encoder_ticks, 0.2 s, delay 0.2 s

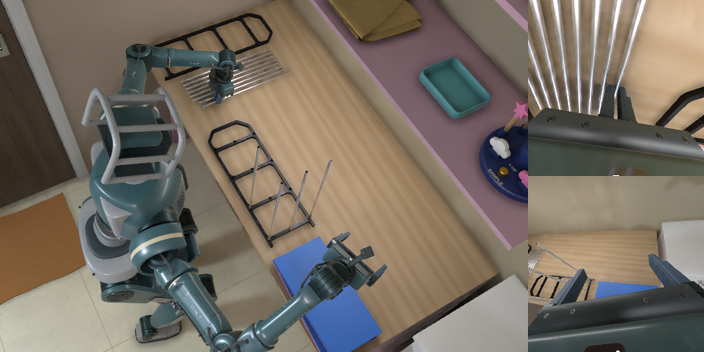R joints 111 75 -69 87 -76 77 -9, 513 -413 446, 74 36 -57, 44 -90 0, 110. L joints 42 71 -48 91 -100 94 26, 397 450 13, -16 -3 -99, 18 -98 0, 7. Torso joints 309. Base. Camera 8 -785 1728, 23 44 -87, 94 -32 8
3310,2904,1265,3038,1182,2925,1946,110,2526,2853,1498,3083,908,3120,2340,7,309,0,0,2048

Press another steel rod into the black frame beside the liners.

3310,2904,1265,3038,1183,2925,1946,110,2549,2860,1520,3123,932,3132,2337,0,309,0,0,2048
